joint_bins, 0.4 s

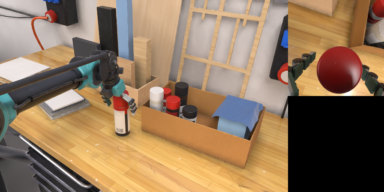R joints -60 13 100 -3 71 10, 557 539 119, 21 25 -95, 77 -64 0, 116. Camera 542 -395 714, 10 86 -50, 99 -12 0

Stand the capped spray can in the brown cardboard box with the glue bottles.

124 108 145 114 82 137 153
